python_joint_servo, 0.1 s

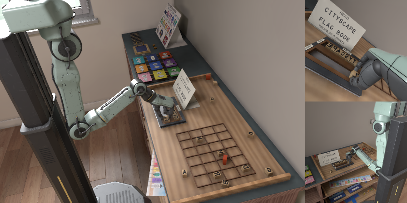R joints -15 -14 127 -10 -77 15, 460 84 885, 0 0 -100, 100 -2 0, 12, tips 20 33 149, 21 75 150, 9 54 76, -14 52 67. Torso joints 704. Base. Camera 280 -1024 1802, 9 81 -58, 98 -19 -12
arm.servo_j([-0.254, -0.246, 2.223, -0.167, -1.352, 0.265])
arm.gripper.move(0.012)
arm.move_thumb(0.020, 0.033, 0.149)
arm.move_index(0.021, 0.075, 0.150)
arm.move_middle(0.009, 0.054, 0.076)
arm.move_ring(-0.014, 0.052, 0.067)
torso.move(0.704)
base.move(0.000, 0.000, 0.000)

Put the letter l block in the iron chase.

arm.servo_j([-0.255, -0.246, 2.221, -0.168, -1.352, 0.265])
arm.gripper.move(0.000)
arm.move_thumb(0.020, 0.039, 0.147)
arm.move_index(0.022, 0.069, 0.148)
